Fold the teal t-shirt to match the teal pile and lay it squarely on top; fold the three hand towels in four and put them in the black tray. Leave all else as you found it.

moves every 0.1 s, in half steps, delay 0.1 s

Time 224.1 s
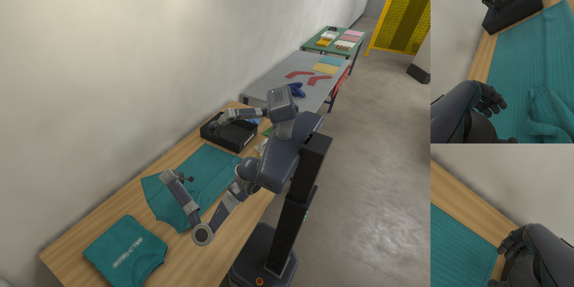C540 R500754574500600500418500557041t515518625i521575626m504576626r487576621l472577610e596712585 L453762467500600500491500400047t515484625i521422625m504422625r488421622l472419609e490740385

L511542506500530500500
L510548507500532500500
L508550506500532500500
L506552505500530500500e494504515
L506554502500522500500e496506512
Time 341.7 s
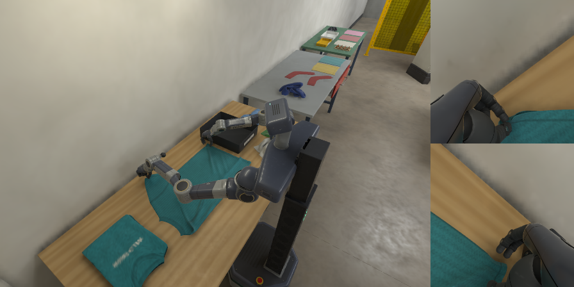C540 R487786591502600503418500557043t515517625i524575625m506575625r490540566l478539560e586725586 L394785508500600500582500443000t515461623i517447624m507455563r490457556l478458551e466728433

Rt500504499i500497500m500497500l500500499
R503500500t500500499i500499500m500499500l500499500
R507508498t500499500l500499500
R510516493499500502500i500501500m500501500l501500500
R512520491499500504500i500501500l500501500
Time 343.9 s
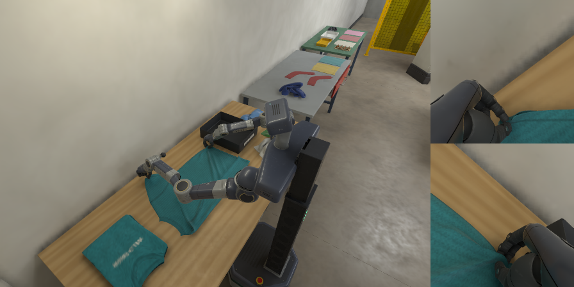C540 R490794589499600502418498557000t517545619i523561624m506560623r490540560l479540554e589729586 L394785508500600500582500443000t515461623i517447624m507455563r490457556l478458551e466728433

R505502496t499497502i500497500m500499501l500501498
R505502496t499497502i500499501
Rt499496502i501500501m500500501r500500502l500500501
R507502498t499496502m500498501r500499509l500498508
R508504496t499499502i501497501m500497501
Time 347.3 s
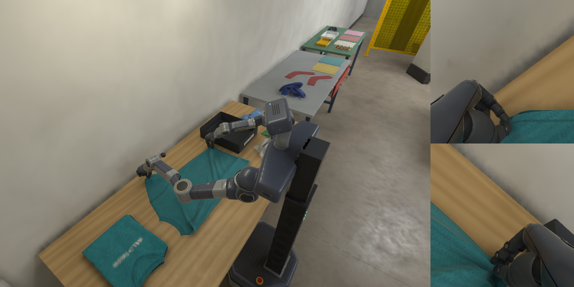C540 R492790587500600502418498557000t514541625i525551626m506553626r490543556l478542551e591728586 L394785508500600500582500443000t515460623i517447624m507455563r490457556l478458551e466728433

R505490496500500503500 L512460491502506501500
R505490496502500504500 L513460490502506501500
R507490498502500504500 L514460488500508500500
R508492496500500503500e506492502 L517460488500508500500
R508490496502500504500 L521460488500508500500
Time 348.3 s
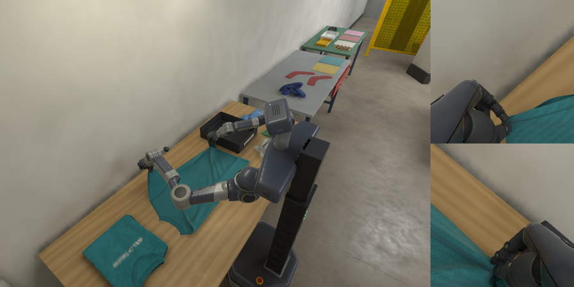C540 R495785586493600505418491556000t514541625i525551626m506553626r490543556l478542551e597727587 L403763501498600501574502433000t515460623i517447624m507455563r490457556l478458551e465720418

R513490492503500502500 L539464475500506500500
R514490491502500504500 L541466473502508501500
R513490492502500504500 L542468471500508500500
R512492491502500504500 L543468470500506500500e511484458
R514492491502500504500 L546470469501506498500
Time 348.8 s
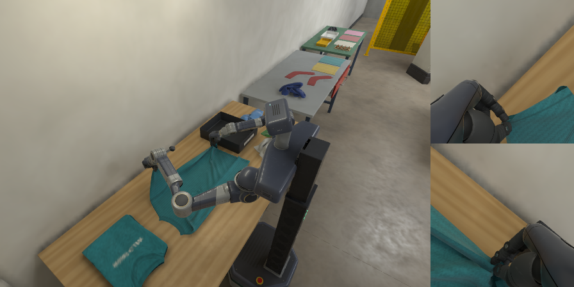C540 R498782584490599507418487556000t514541625i525551626m506553626r490543556l478542551e601727587 L413754494498600502569503428000t516460623i517447624m507455563r490457556l478458551e467718406

R516494492503500502500 L548474466501508498500
R516494489503500502500 L551478466500508500500
R516494489502500504500 L551482466500506500500
R517496490502500504500e514500498 L551484466500506500500e518496456
R516496489502500504500 L552488464500506500500e523494457
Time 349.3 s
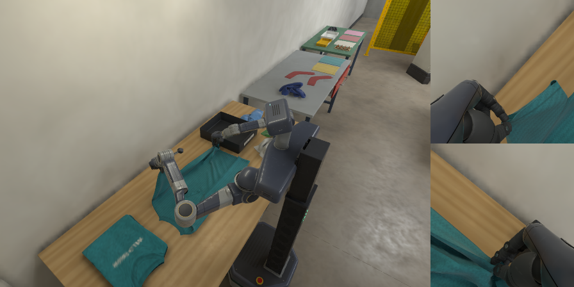C540 R501781581486599509419483556000t514541625i525551626m506553626r490543556l478542551e605728586 L427748485497600503565504424000t516460623i517447624m507455563r490457556l478458551e472716393

R514496491502500504500 L555492464501508498500e527504455
R517498490503500502500 L555496464501508498500e528510456
R517498490503500502500 L553500463500506500500
R516500489502500504500 L555502464500506500500
R516502489502500504500 L555504464500508500500
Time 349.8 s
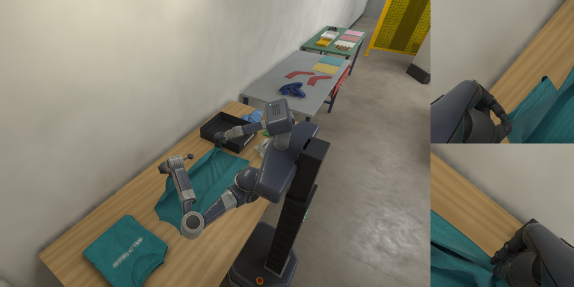C540 R505780579483598512419479555000t514541625i525551626m506553626r490543556l478542551e609729586 L441747475497600504560505420000t516460623i517447624m507455563r490457556l478458551e480717381

R517502490502500504500 L548506466500508500500e533514463
L530504480e521506476
L512500494
hold
hold
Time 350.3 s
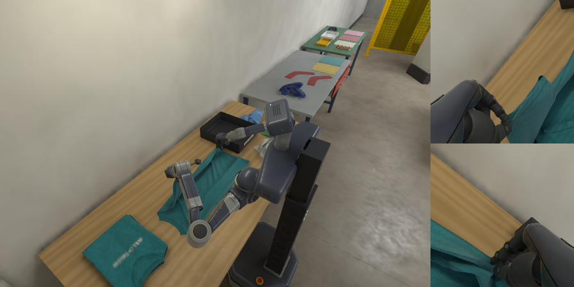C540 R507781577481597513420477555000t514541625i525551626m506553626r490543556l478542551e613732585 L449748469497600504556505418000t516460623i517447624m507455563r490457556l478458551e486720373

hold
hold
R504498498
hold
hold
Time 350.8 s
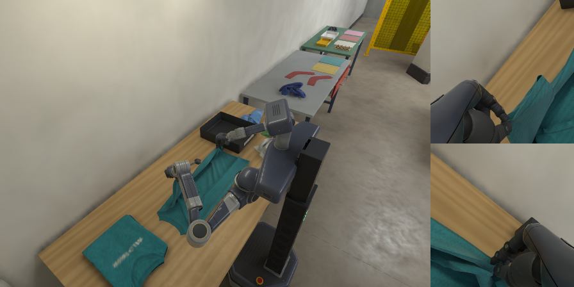C540 R508781577481597513420477555000t514541625i525551626m506553626r490543556l478542551e613732585 L449748469497600504556505418000t516460623i517447624m507455563r490457556l478458551e486720373

hold
hold
R508500496502500501500 L523506483500504500500
R515502494503500502500 L544516468502506501500
R517504490504500505500 L552520464502506501500
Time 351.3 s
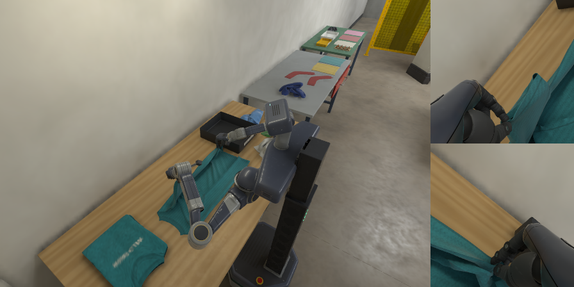C540 R508781577481597513420476555000t514541625i525551626m506553626r490543556l478542551e613732584 L452749467497600504555505417000t516460623i517447624m507455563r490457556l478458551e488721372

R516504489e515508494 L550522467500508500500e544524468
R514506491502500504500e512506494 L546526469501508498500e547524471
R513508492502500504500 L543530473501508498500e550530470
R513508492502500504500 L542534474500508500500e550536477
R513508492503500502500 L539536475500506500500e552536481
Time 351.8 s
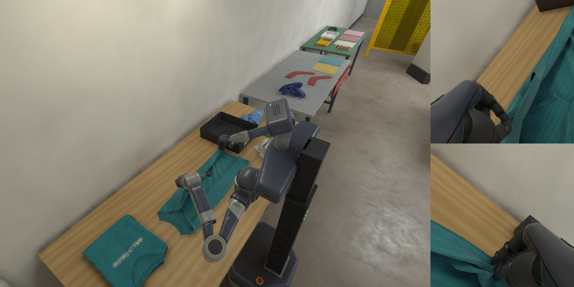C540 R512783575477596516421472554000t514541625i525551626m506553626r490543556l478542551e618735583 L465757458497600506549507413000t516460623i517447624m507455563r490457556l478458551e501729363

R512508491503500502500 L535538474500506500500e553532483
R510508493502500504500 L533538477500508500500e552530484
R509508494502500504500 L529540482502508501500e553532490
R508508496503500502500 L525540484502506501500
R507508498503500502500 L518530489500504500500
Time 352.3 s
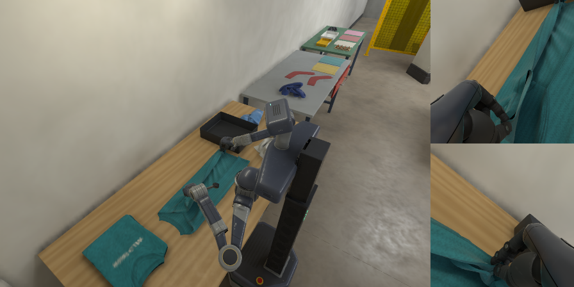C540 R514785573474595518422469554000t514542625i525551626m506553626r490543556l478542551e621739580 L473767453497600507544507410000t516460623i517447624m507455563r490457556l478458551e517739358

R504504498 L512518494i507533480
R504504498 L508514496500504500500e516540512
R504504498500500503500 L505512496500506503500e521606548
R504502498 L506514495e528650589
R504504498 L508522493e533650618
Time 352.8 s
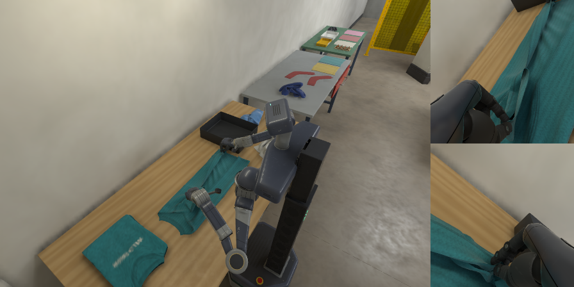C540 R515787572472594519422466553000t514542625i525551626m506553626r490543556l478542551e623742579 L476773451496600507540508409000t516461623i517447624m507455563r490457556l478458551e525753362

R504506498502500501500 L508530493498502499500e539628635
R503508500503500502500 L509534494498504499500e538602642
R504508498502500504500 L509536494498506499500e537574636
R504508498 L508538493498506499500e534550621
R500496500500500497500 L502502497498500499500
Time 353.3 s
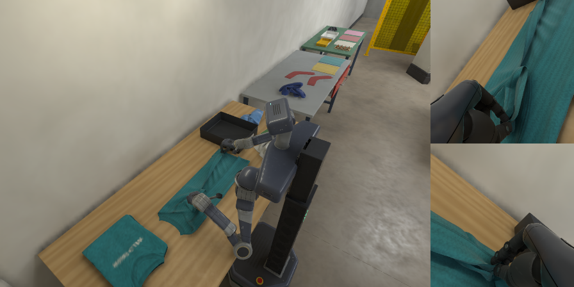C540 R516789572470593520423464553000t514542625i525551626m506553626r490543556l478542551e625744577 L477779449496600507538508408000t516461623i517447624m507455562r490457556l478458551e535782392

hold
R500494497
hold
hold
L499496494
L499490494
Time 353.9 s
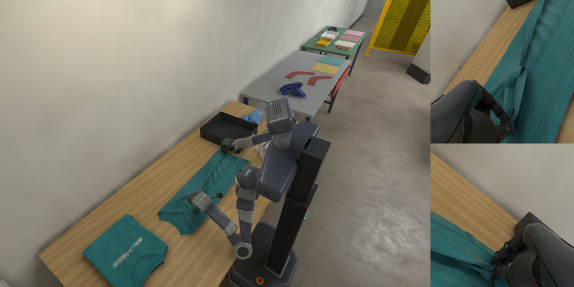C540 R516788573471594520423465553000t514542625i525551626m506553626r490543556l478542551e624743578 L478779449496600506538507408000t516461623i517447624m507455562r490457556l478458551e534782392

L500484497
L500484500
hold
L503498500
hold
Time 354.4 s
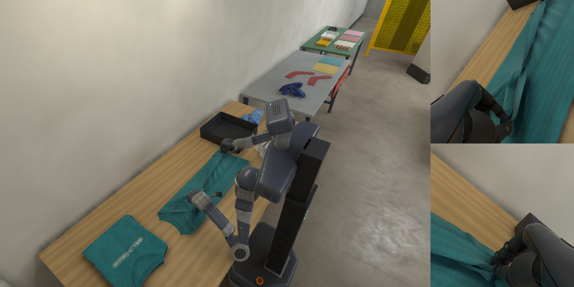C540 R515788572471594520423465553000t514542625i525551626m506553626r490543556l478542551e624743578 L477776449496600506538507408000t516461623i517447624m507455562r490457556l478458551e531781389

hold
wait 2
R501500498
Re502500494 Le510496510
Re503496492 Le520494523
R503500500e503492492 Le525502547
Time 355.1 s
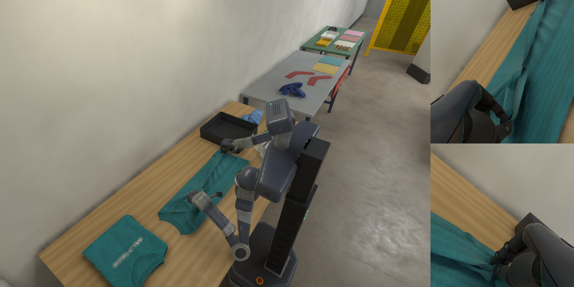C540 R515788572471594520423465553000t514542625i525551626m506553626r490543556l478542551e624743577 L477777449496600506538507408000t516461623i517447624m507455562r490457556l478458551e532780390

Re503490492 L501502498e526508572
Re503488490 Le526502588
Re501486488 Le529492595
Re502486487 Le529482595
R501500498e502484487 Le525474589
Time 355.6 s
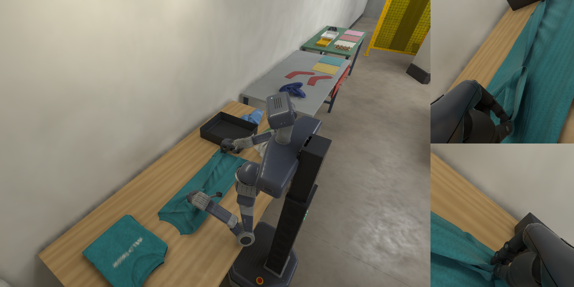C540 R516788572471594520423465553000t514542625i525551626m506553626r490543556l478542551e625740575 L477777449496600507538508408000t516461623i517447624m507455562r490457556l478458551e540780410

Re502484487 Le522468580
Re502484487 Le521462568
Re500484487 L501498498e518460559
Re501484488 Le514462551
Re500486490 Le511466541
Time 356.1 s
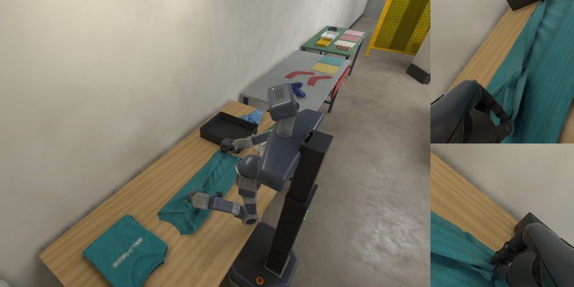C540 R516788572471594520423465553000t514542625i525551626m506553626r490543556l478542551e625735571 L477777449496600507538508408000t516461623i517447624m507455562r490457556l478458551e546771432

R501498498e500488490 Le510470530
Re500490493 Le507476520
hold
Re500496497 L501498498e504490505
hold
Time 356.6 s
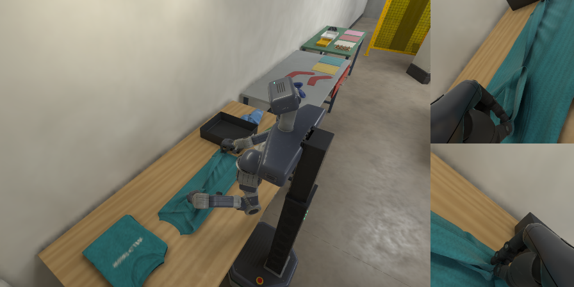C540 R516788572471594520423465553000t514542625i525551626m506553626r490543556l478542551e625733569 L477777449496600506538507408000t516461623i517447624m507455562r490457556l478458551e549764440

hold
hold
hold
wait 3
L501500498
L501510498
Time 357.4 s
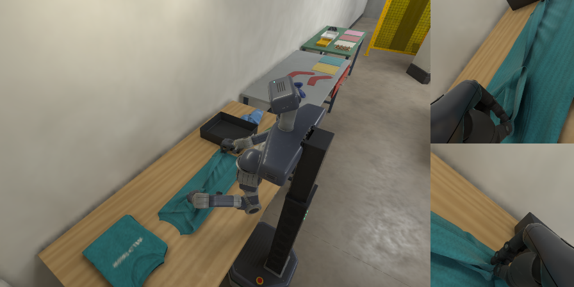C540 R516788572471594520423465553000t514542625i525551626m506553626r490543556l478542551e625732568 L477777449496600506538507408000t516461623i517447624m507455562r490457556l478458551e549763440

R501502498 L501520498500502500500
L502524501e508498503
R500502497 L502526501498502499500
R501502496 L503526500498504499500
R502504497 L503524500
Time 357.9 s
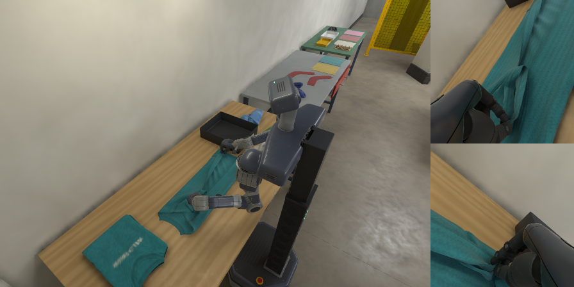C540 R515789572471594520423465553000t514542625i525551626m506553626r490543556l478542551e625733568 L478783449497600506536506407000t516461623i517447624m507455562r490457556l478458551e551762442

R501504498 L501524498498502499500e508498496
R501502498499500502500 L501524498e507500490
L501514498
hold
R500500497
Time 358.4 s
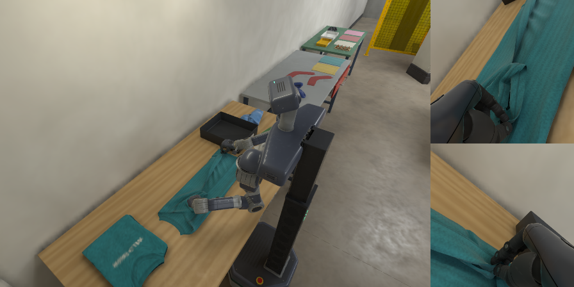C540 R516790572471594520423465553000t514542625i525551626m506553626r490543556l478542551e626733567 L478788449498600505535505407000t516461623i517447624m507455562r490457556l478458551e553762442

hold
hold
R501498498498502496500i493479490
R501498498496500495500t505531484i494484492m499483490r500499502l500499501 Lt503473487i505525487m500500502r500501502l500501501
R502498497496500495500t502510495i498498498m500496496r500499504l501498505 L501500496t500490497i501508497m500501507r500502506l501501503e500502487
R502496497496500495500t501499499i499503499m501500498r501497507l500499506 Lt499505501i499494501m499501510l501503506e502504484
